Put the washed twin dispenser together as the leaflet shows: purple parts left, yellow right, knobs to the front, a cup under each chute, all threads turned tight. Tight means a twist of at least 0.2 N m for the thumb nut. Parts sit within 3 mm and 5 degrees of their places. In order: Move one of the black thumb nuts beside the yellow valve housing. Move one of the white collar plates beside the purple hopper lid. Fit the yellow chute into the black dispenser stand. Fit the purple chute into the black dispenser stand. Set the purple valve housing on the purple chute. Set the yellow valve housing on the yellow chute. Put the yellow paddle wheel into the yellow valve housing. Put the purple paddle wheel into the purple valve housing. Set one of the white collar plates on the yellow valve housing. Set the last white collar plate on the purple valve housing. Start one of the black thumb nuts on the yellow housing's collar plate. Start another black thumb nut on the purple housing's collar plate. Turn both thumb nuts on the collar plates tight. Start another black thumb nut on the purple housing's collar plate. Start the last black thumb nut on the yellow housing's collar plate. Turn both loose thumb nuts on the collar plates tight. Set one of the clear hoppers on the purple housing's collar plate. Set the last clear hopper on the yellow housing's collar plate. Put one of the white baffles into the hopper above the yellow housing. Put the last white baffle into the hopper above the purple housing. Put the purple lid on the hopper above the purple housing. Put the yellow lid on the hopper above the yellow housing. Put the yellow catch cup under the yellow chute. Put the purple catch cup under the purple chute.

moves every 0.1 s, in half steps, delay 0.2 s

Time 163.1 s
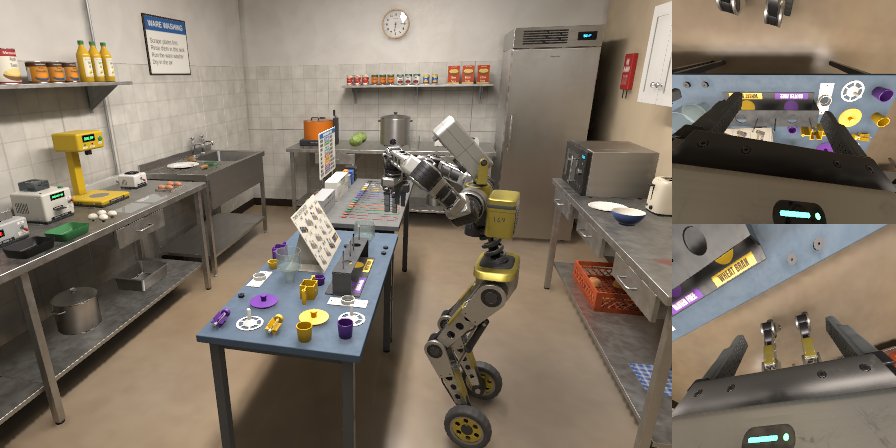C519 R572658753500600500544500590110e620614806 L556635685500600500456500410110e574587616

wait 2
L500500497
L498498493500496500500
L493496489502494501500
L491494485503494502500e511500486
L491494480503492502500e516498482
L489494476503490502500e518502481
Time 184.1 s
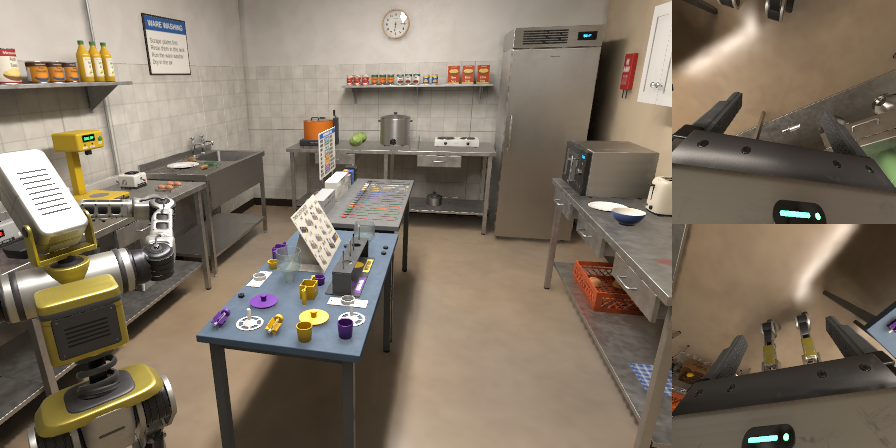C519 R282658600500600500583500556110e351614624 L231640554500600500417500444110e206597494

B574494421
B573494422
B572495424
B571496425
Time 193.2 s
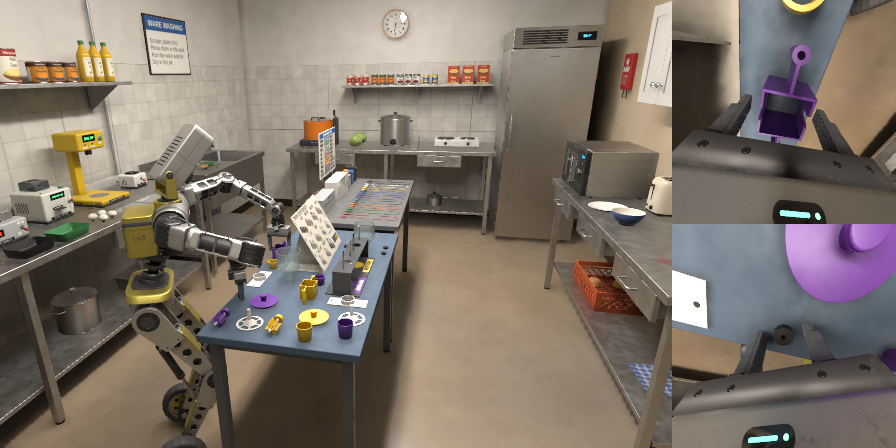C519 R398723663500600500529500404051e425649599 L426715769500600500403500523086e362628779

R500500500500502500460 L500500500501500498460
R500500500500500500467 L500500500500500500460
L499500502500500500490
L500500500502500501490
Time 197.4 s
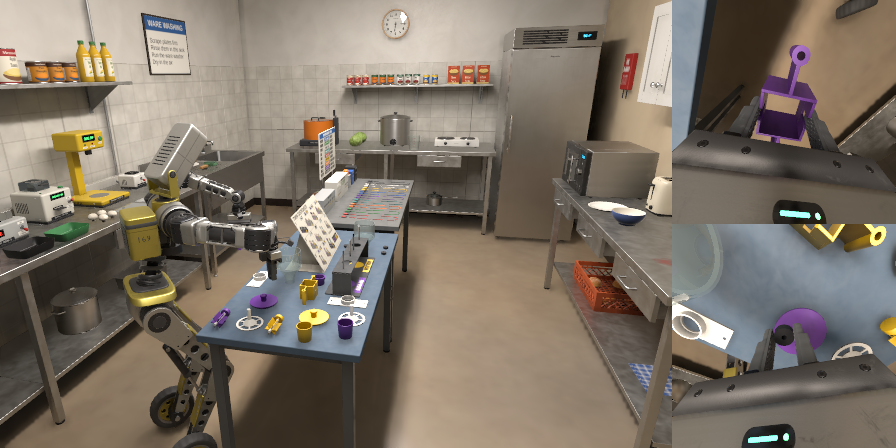C519 R431702662500600500554500416026e434632592 L375702783500600500400500495060e307623786

R541534510500482500500
R554542515500476500500
R560540517500476500500
R556534516500480500500
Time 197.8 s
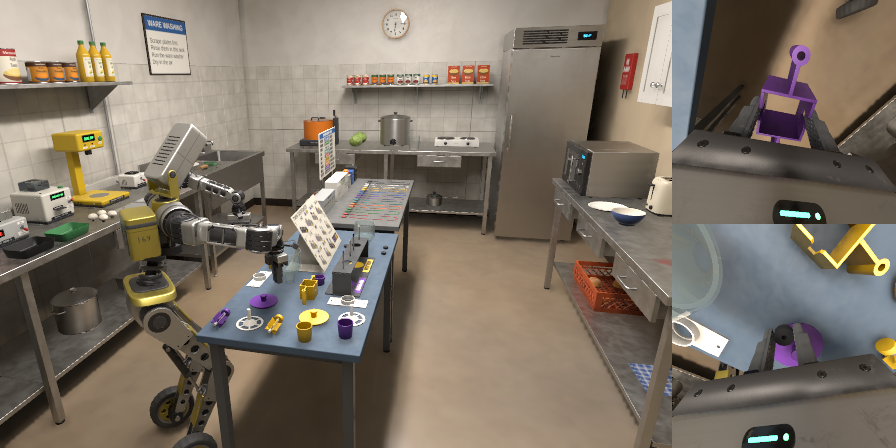C519 R440709664500600500564500423026e435635595 L374702783500600501400500495060e307623786

R541526512501486498500
R525520507501492498500
R512512504
hold
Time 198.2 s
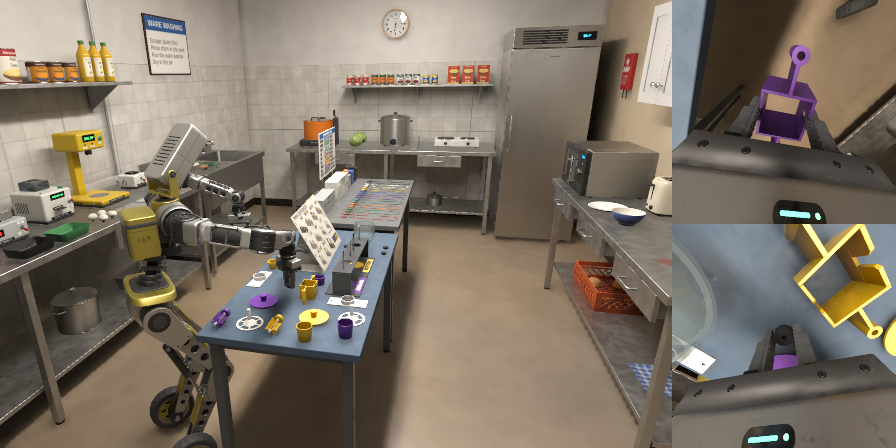C519 R449715667500600500572500431026e436638600 L374702783500600500400500495060e307623786

hold
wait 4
R500508500500498500500
R500518500
R498524499
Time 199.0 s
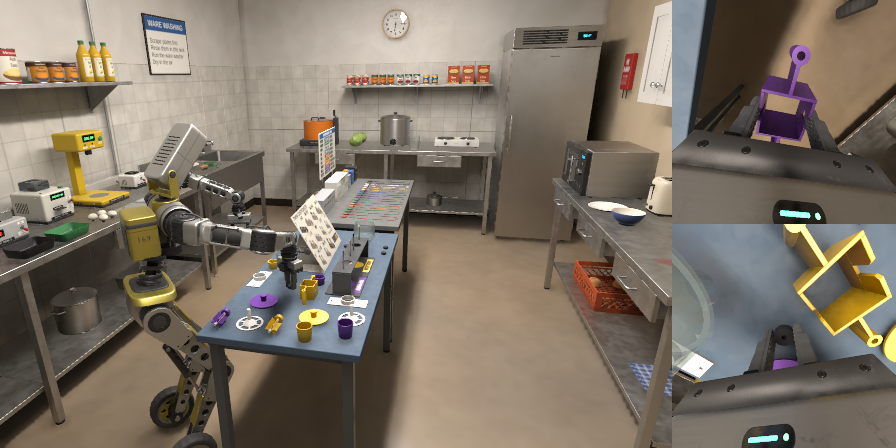C519 R450716667500600500572500431026e436638600 L374702783500600500400500495060e307623786

R500524500
R500524500
R500522500
R500512500
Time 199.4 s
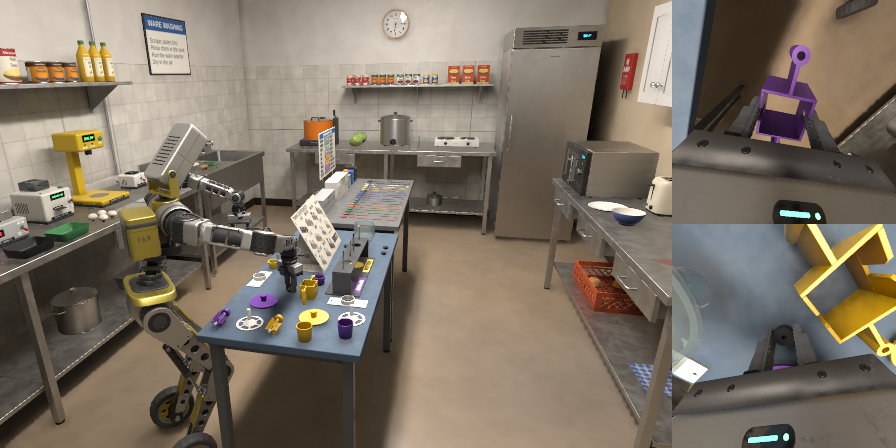C519 R450721667500600500573500432026e436640601 L374702783500600500400500495060e307623786

hold
hold
R501500498500500500510
hold
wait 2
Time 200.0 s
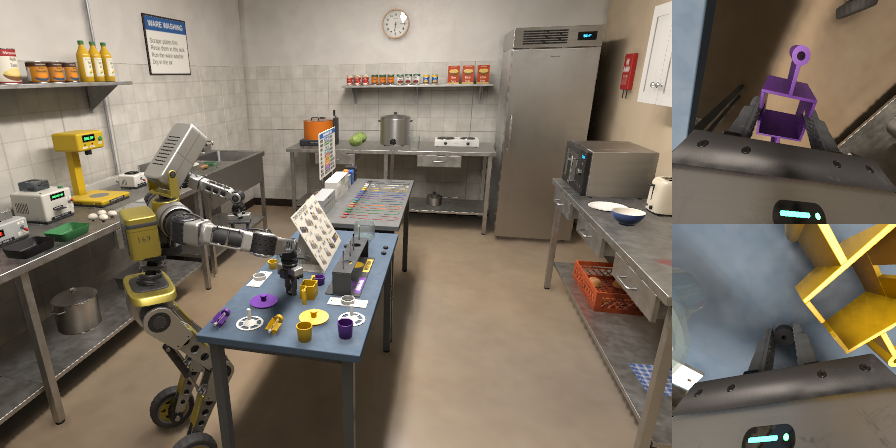C519 R450723667500600500573500432026e436641601 L374702783500600500400500495060e307623786

hold
hold
R500490500
R500474500
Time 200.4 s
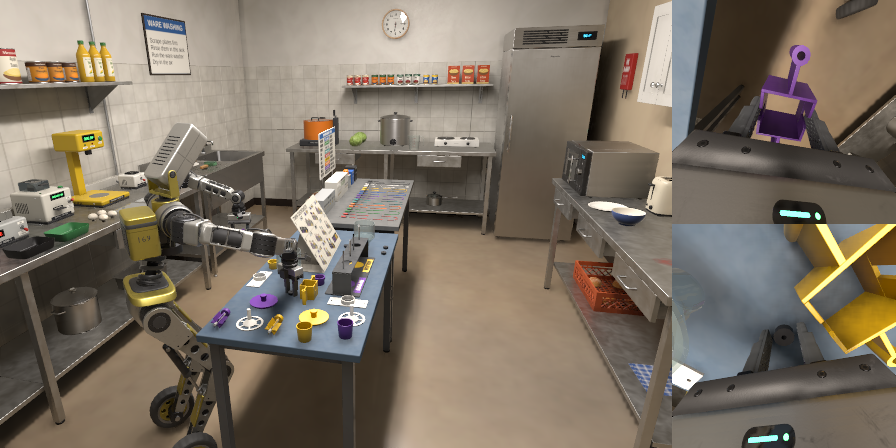C519 R450723667500600500573500432036e436641601 L374702783500600500400500495060e307623786

R488462498500504500500
R471462492500512500500
R447470493500524500500e496482482
R419478502500536500500
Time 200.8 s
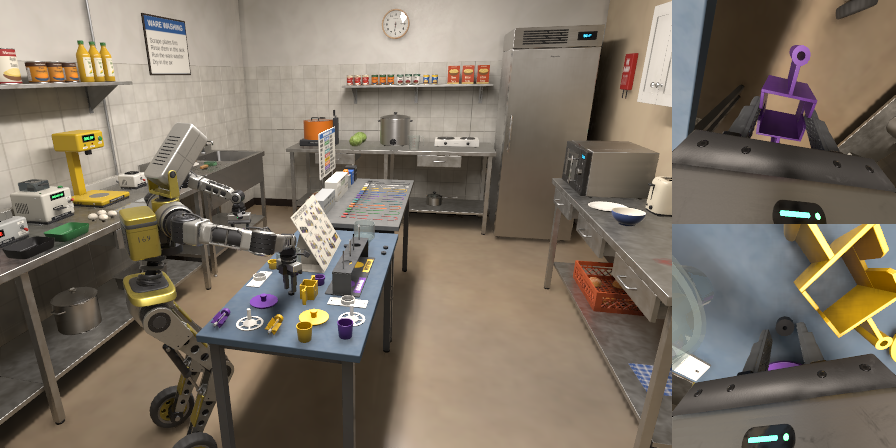C519 R447716666500600500570500429036e436638599 L374702783500600500400500495060e307623786

R407482521499546502540
R408486542499552502540
R419490563500556500540
R432492576500558500512
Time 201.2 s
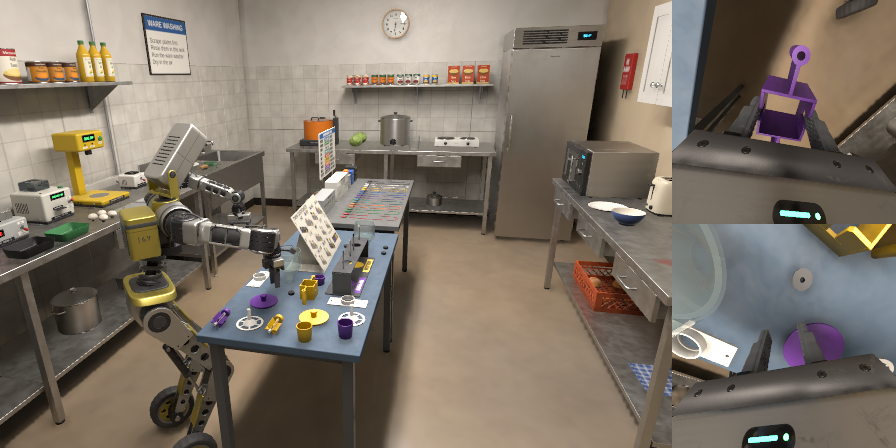C519 R428712671500600500543500410068e437637602 L374702783500600501400500495060e307623786

R442492586500556500500
R451494594500554500500e501508605
R463498595502550501500e492508603
R473502589502542501500
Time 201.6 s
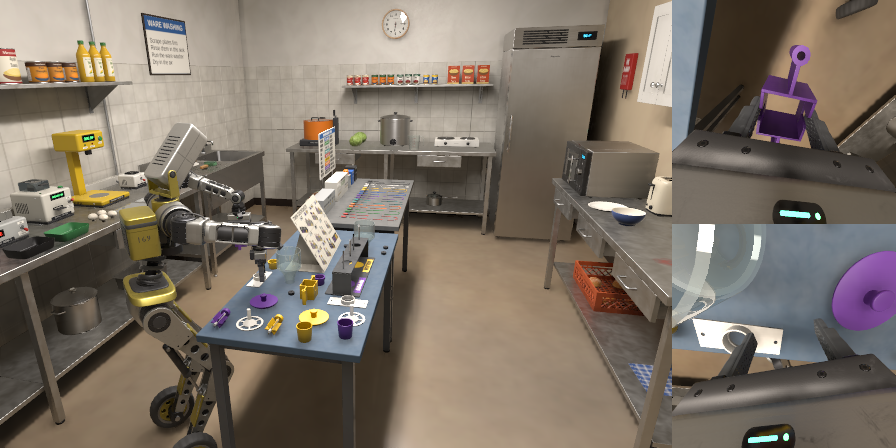C519 R415710689501600499503499400080e438640623 L374702783500600501400500495060e307623786

R483508570502532501500
R491514547500520500500
R496514525500512500500
hold
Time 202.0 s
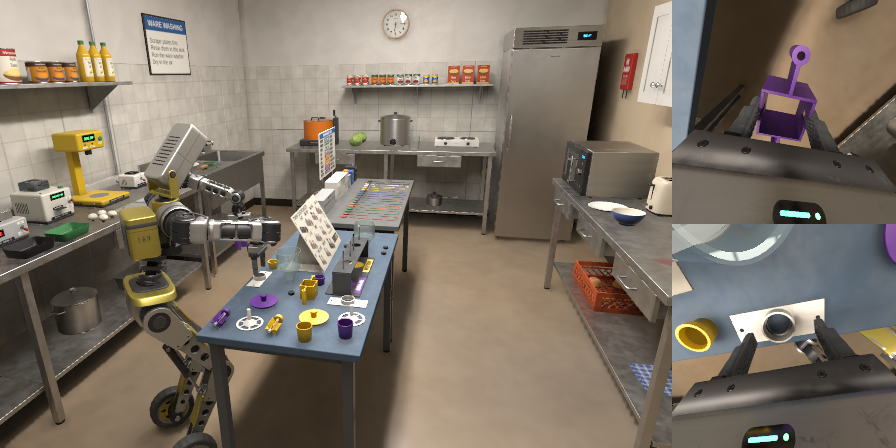C519 R410712705500600499478499403080e435643639 L374702783500600501400500495060e307623786

hold
hold
R502500501
hold
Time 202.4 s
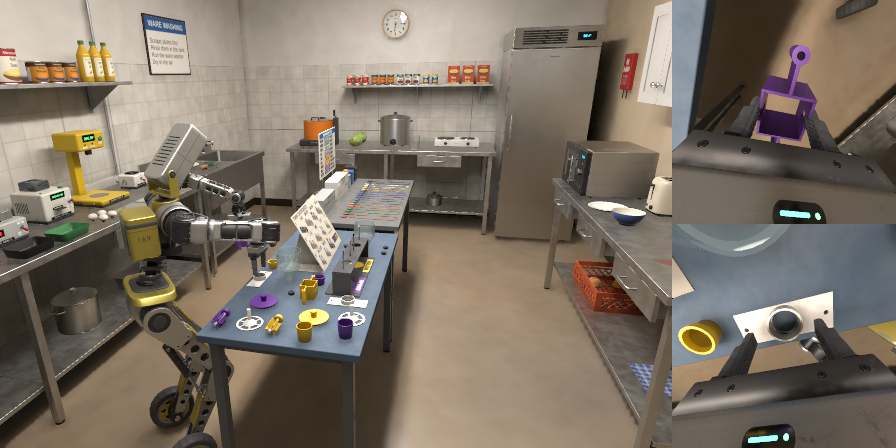C519 R410713706500600499475499403080e435643640 L374702783500600500400500495060e307623786

R500500500
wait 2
R497518498501498498500
R495534496
R497540498
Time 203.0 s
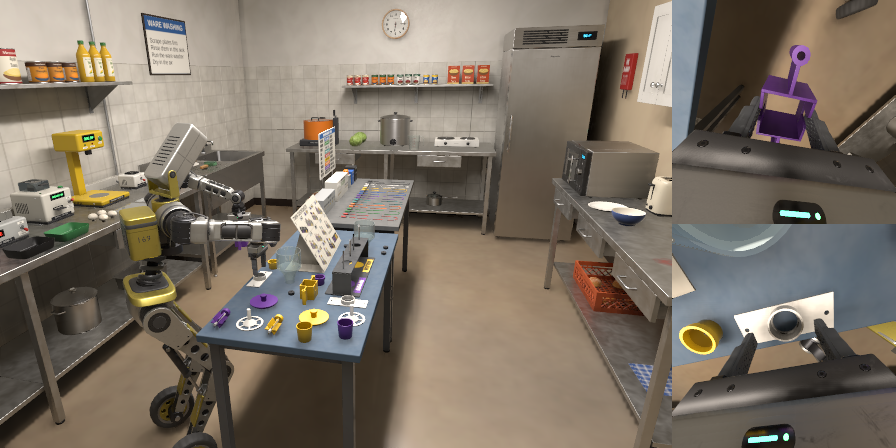C519 R410713706500600500476500403080e435644640 L374702783500600500400500495060e306623786

R500536500
R500522500
hold
R500500500
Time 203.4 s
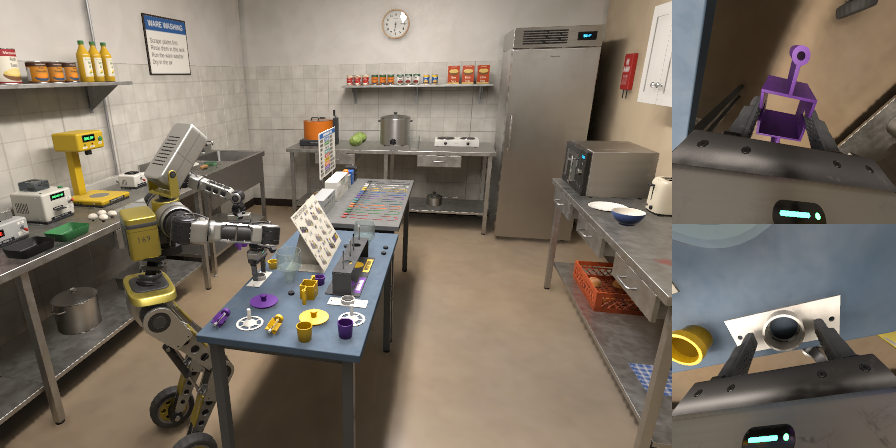C519 R410721705500600500476500403080e434648640 L374702783500600500400500495060e306623786

R500500500502500501460
R500500500502500501460
R500500500500500500460
R500500500500500500490
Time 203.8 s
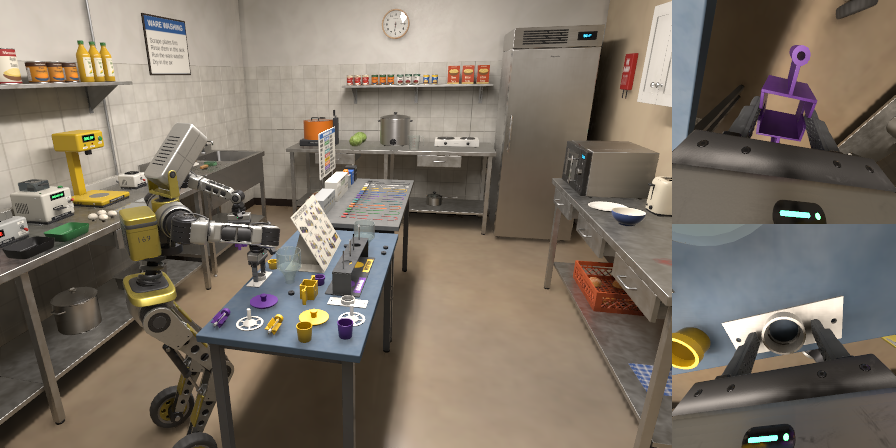C519 R410722706500600501476501403056e434648640 L374702783500600500400500495060e306623786

R500500500500500500490
R500500500500500500490
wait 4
R500482500
R499464494
R502456471
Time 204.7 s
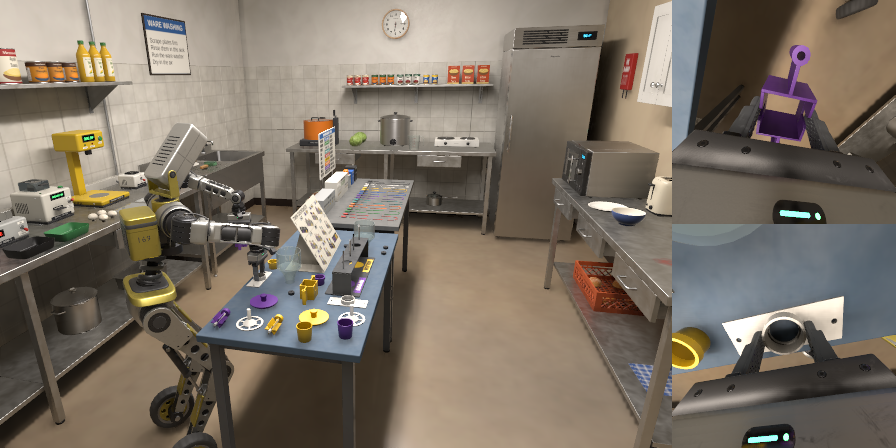C519 R410721705500600500476500403055e434647640 L374702783500600500400500495060e306623786

R504456444
R510456416
R515460397
R523466388
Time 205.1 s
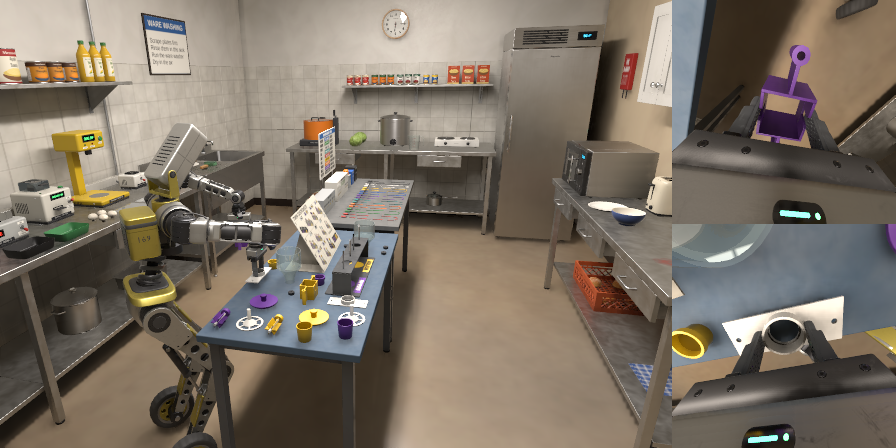C519 R410712697500600501477501403055e438641628 L374702783500600500400500495060e306623786

R531472384
R538480385e480476374
R545486388497498500500e468478373
R557494392e456486378
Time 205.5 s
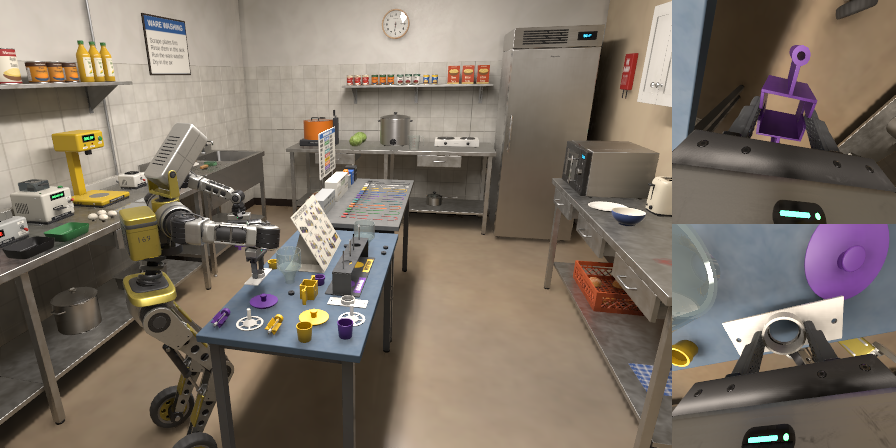C519 R416705672500600501476501403055e436636600 L374702783500600500400500495060e307623786

R566502397e447494389
R576510407e450494415
R583520418
R581530439
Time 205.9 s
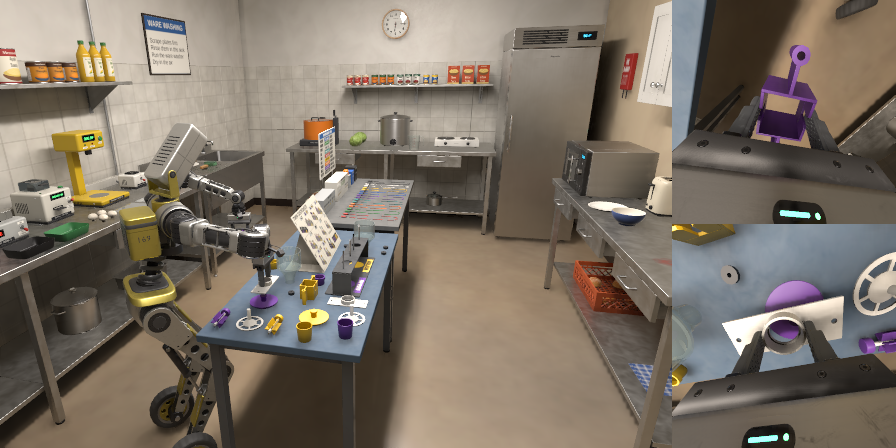C519 R429704649500600501477501403055e426634577 L374702783500600500400500495060e306623786

R568538459
R546536478
R525530491
R511518499
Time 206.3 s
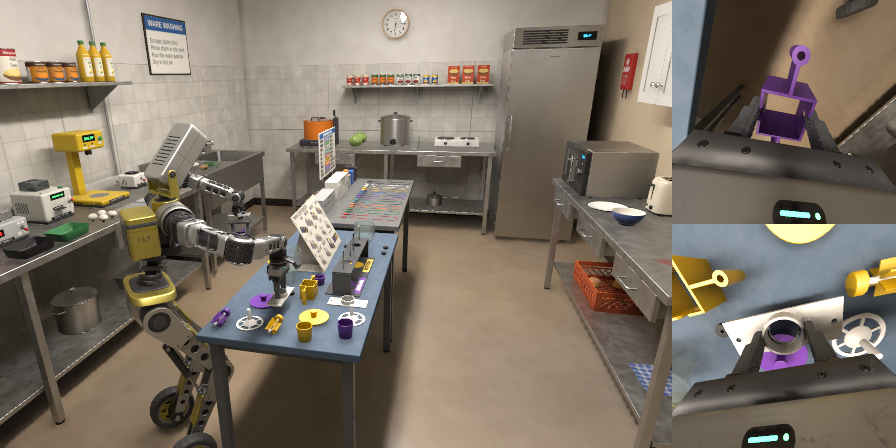C519 R445711638500600500477500403055e423635572 L374702783500600500400500495060e307623786

hold
hold
hold
hold
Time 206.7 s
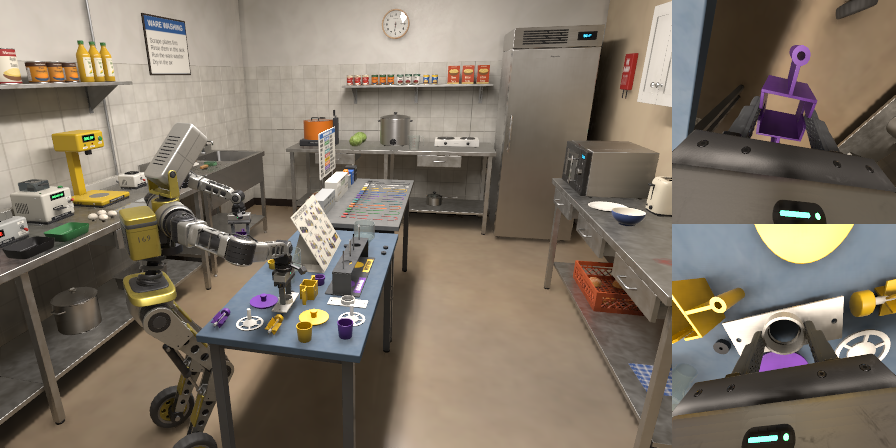C519 R447714637500600500477500403055e423636573 L374702783500600500400500495060e307623786

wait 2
R498510499
R498520499
R498524499
R500524500
R498524499
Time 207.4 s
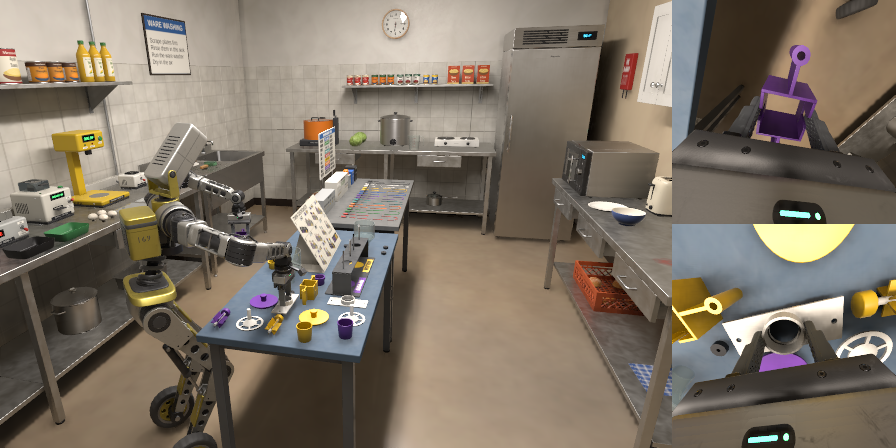C519 R447717637500600500477500403055e424637574 L374702783500600500400500495060e307623786

R500520500
R500512500
hold
hold
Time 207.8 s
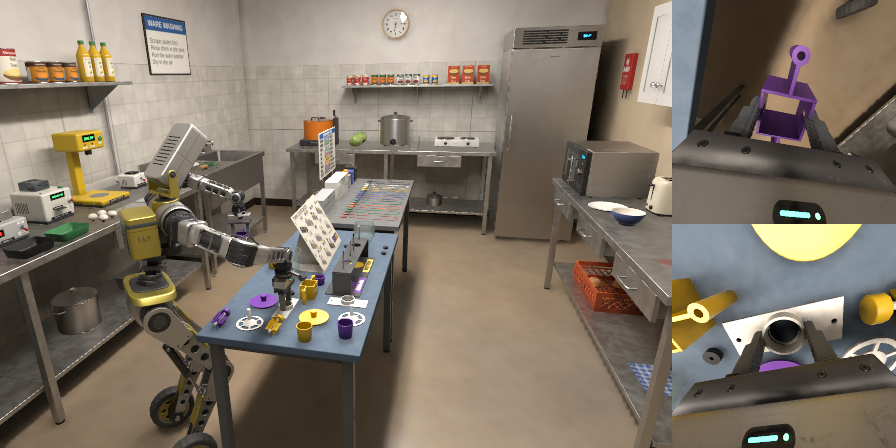C519 R447722637500600500477500403056e424638575 L374702783500600500400500495060e307623786

R500500500499500502515
hold
hold
R500500500
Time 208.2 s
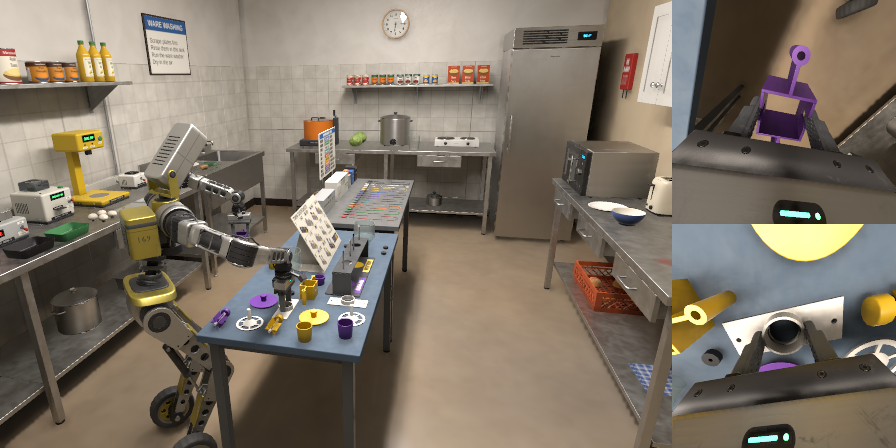C519 R447722637500600500477500403071e424638575 L374702783500600500400500495060e307623786

R500498500
R500482500
R498464503
R487452513
R473448527
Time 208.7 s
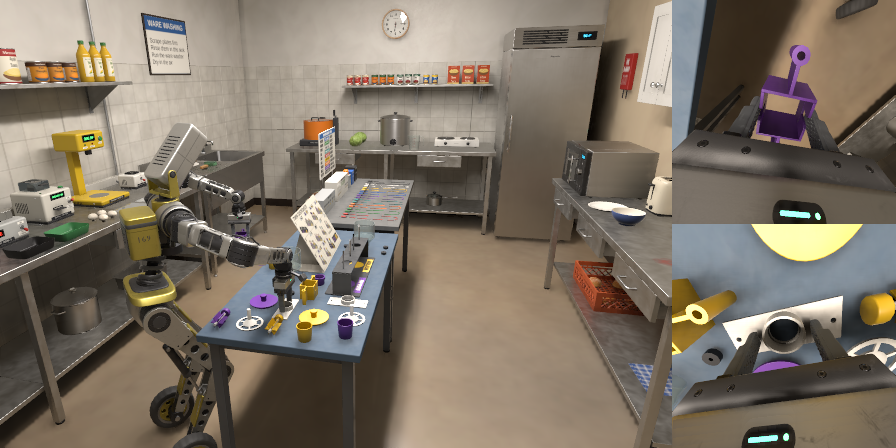C519 R447719637500600500477500403070e424637574 L374702783500600500400500495060e307623786

R453454552
R438464576e532492546
R432474592e544494570
R436480600500500500506e548496591
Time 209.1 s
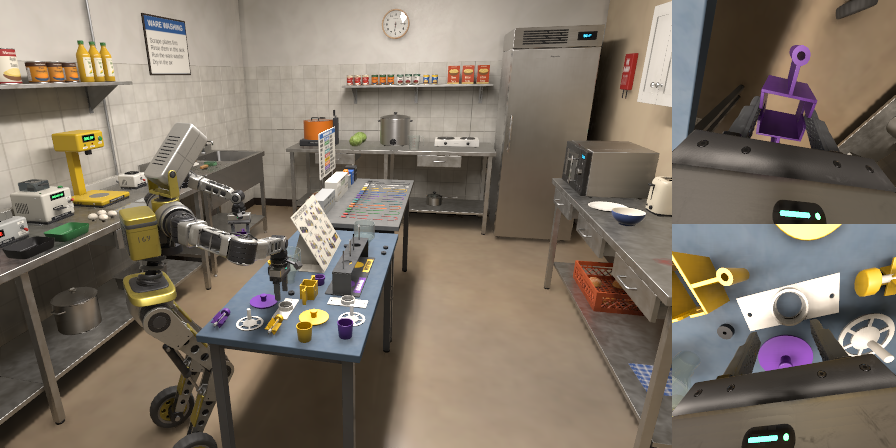C519 R439709646500600500477500403070e427635579 L374702783500600501400500495060e307623786

R442486605
R450490608
R457492612
R462496615
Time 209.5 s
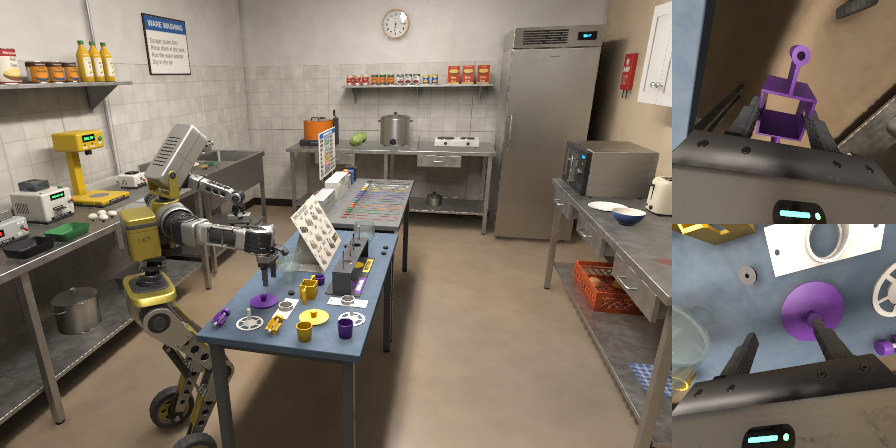C519 R426705668500600500477500403076e437635601 L374702783500600501400500495060e306623786

R471498617
R480498619
R487500620
R494502620
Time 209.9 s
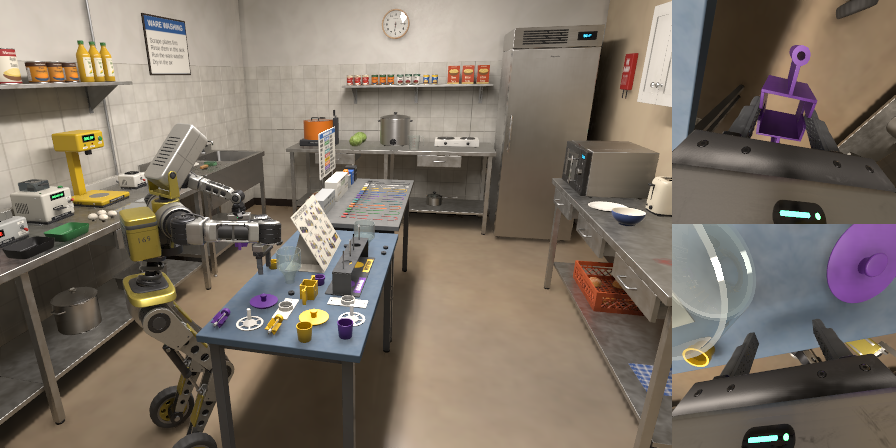C519 R418704693500600499477499403076e438637629 L374702783500600501400500495060e306623786

R504504621
R511508618
R518512603
R520514585501500498500
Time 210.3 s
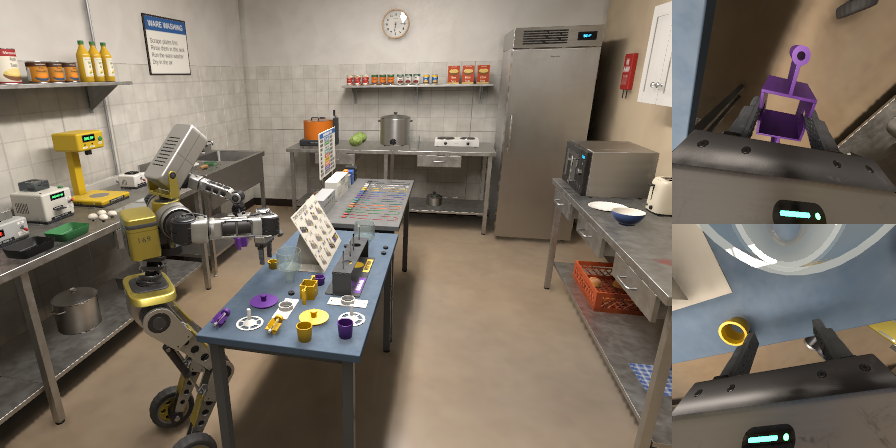C519 R417704720499600499477499403076e430639653 L374702783500600501400500495060e306623786

R518516558
R514516534
R512510514
hold
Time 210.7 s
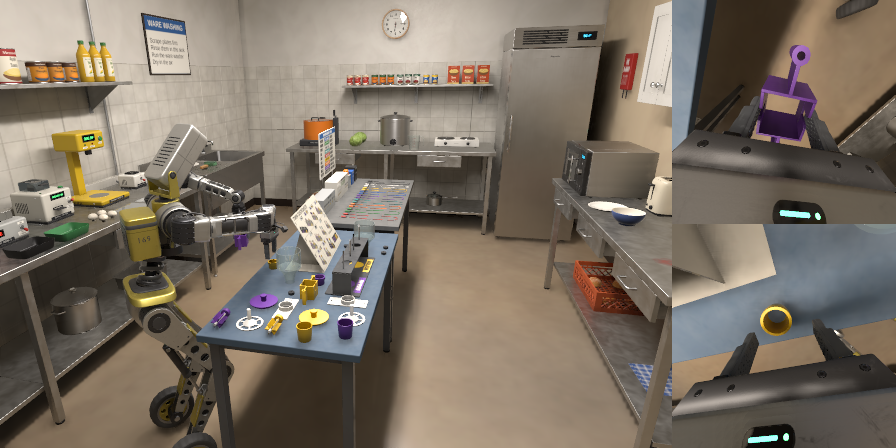C519 R420707736499600499477499403076e421642666 L374702783500600500400500495060e306623786

R503502500
hold
hold
hold
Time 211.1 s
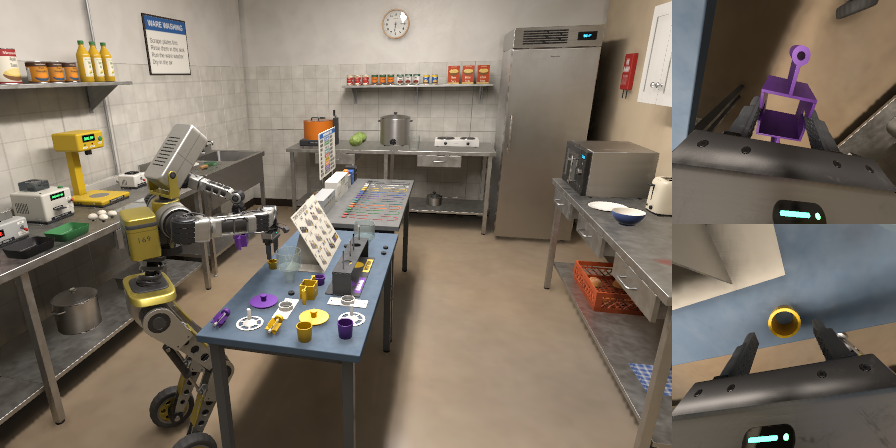C519 R421708737500600499477499403076e421642666 L374702783500600500400500495060e306623786

hold
R500516500
R498532499
R498540499
R500534500
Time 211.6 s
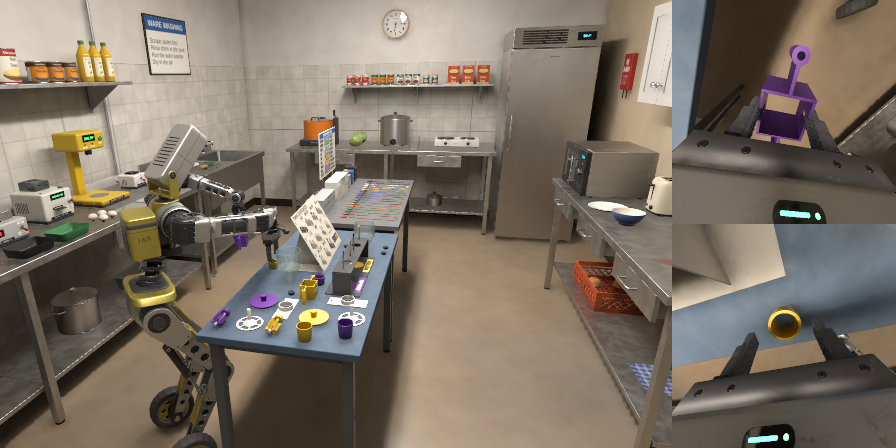C519 R421712737500600499477499403076e420644666 L374702783500600500400500495060e306623786

R497520500
R500506500
hold
R500500500502500501460
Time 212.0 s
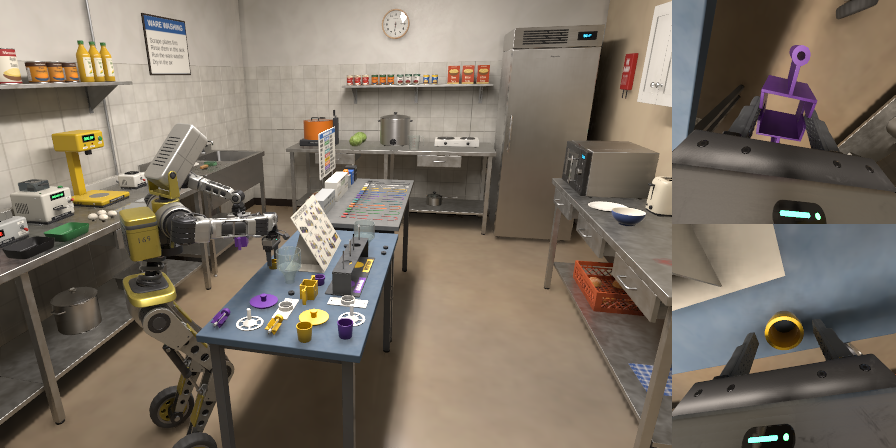C519 R421717737500600499477499403076e419647667 L374702783500600500400500495060e306623786

R500500500502502501460
R500500500500502500460
R500500500500500500490
R500500500500498500490
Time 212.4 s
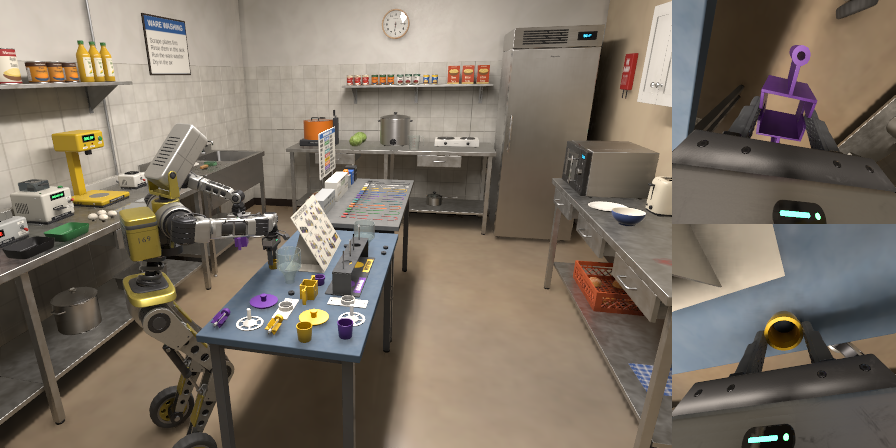C519 R421717737500600500476500403049e420647666 L374702783500600500400500495060e306623786

R500500500500500500490
hold
hold
hold
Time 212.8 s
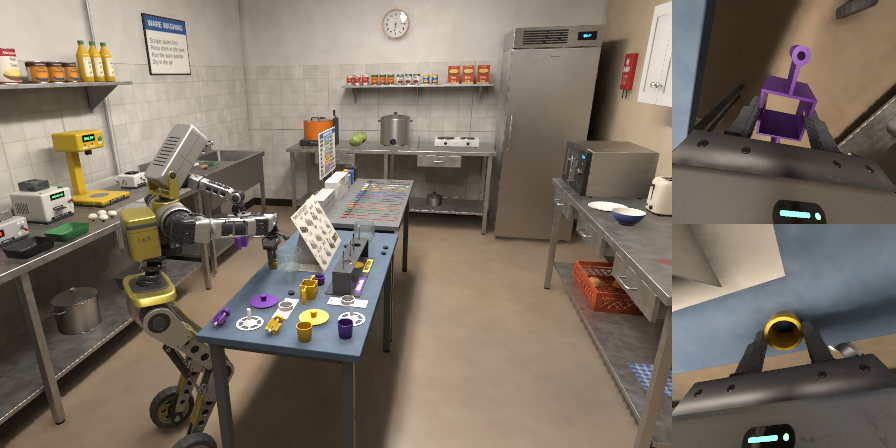C519 R421717737500600500476500403049e420647666 L374702783500600500400500495060e306623786

hold
R500480500 L502482494
R501458496 L507462488
R501432480 L512434479
R499414466500500500500 L517414472e508460493
R500398454 L520398468
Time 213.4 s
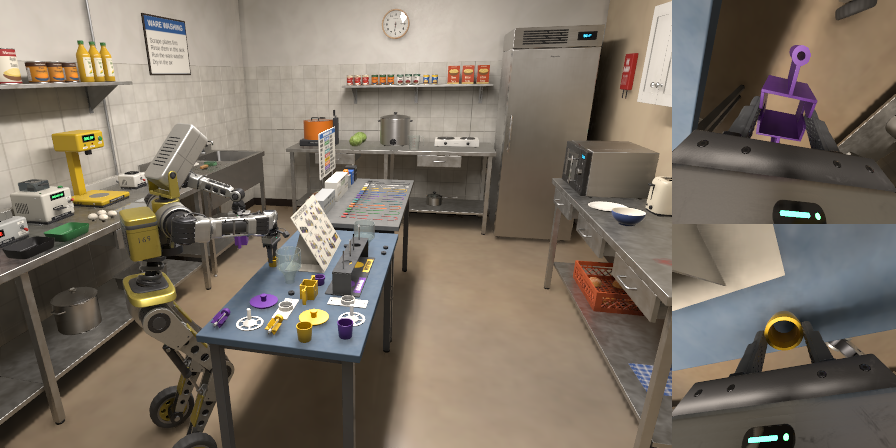C519 R421711736500600500477500403049e423642664 L375696781500600500400500495060e306621786

R501392447 L522390466
R502390446 L520388468
R501390447 L520388468
R501390447 L520390468e523450480
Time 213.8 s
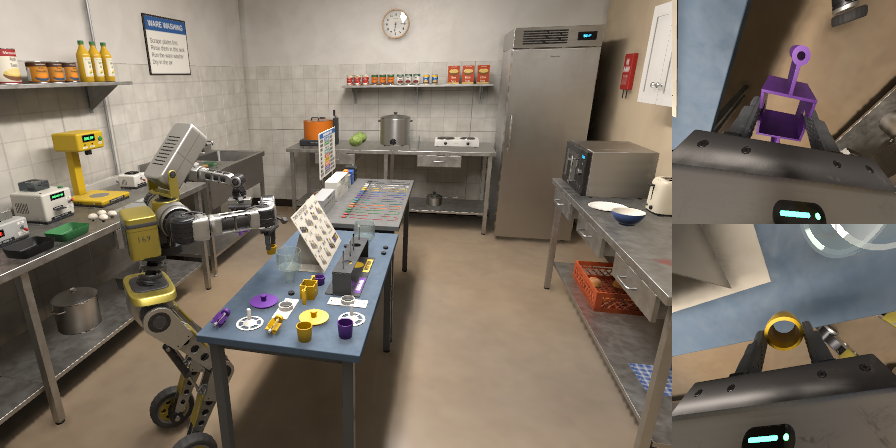C519 R421688726500600501477501403049e431629653 L380673774500600501400500495060e309611783

R500392449 L519392469e526448477
R500404454 L520402472e525456479
R501420463 L515420478e523464480
R501442473 L511444486
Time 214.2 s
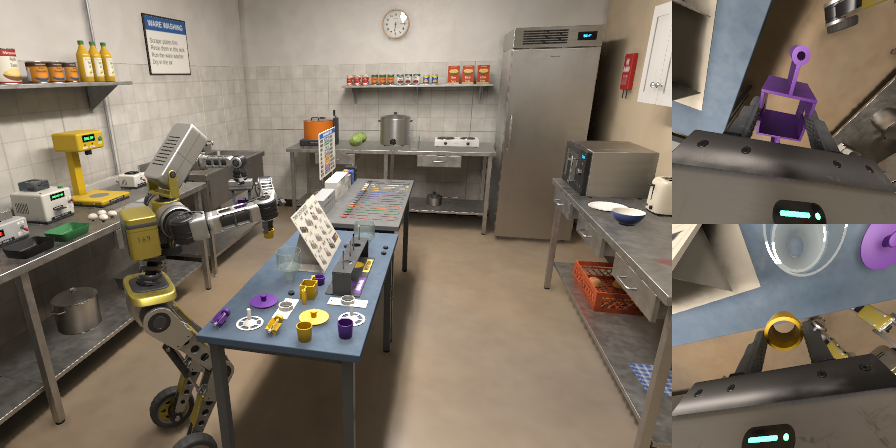C519 R421664715500600501477501403049e433618643 L384649767500600501400500495060e314601779

R501460483 L509462489
R501480493 L505480494
hold
hold
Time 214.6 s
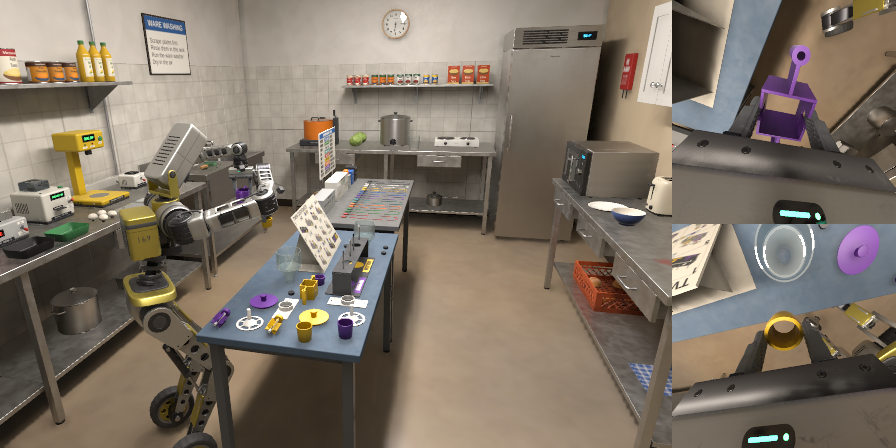C519 R421653709500600500477500403049e433614640 L387638764500600500400500495060e317597776

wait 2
B498500502
B492500508
B483500518
R497498498 B474499528
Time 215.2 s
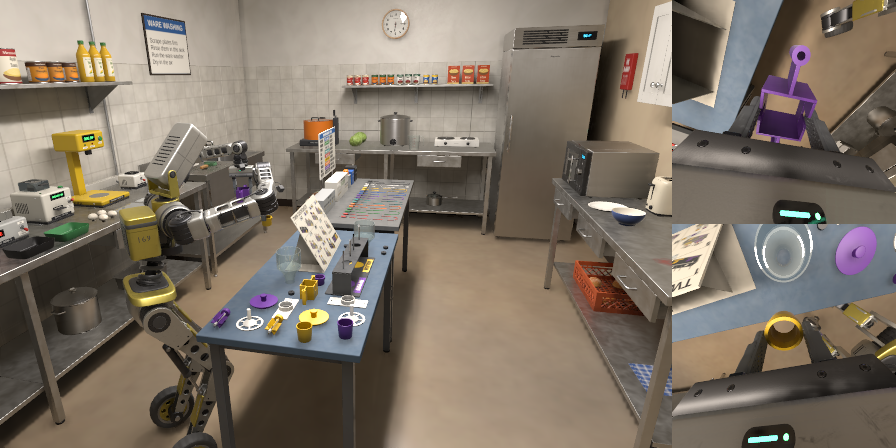C519 R420653710500600500477500403049e432614640 L385638764500600500400500494060e315597776

R496498499 L494498501 B465499536
B457498544
B451498552
B445497558
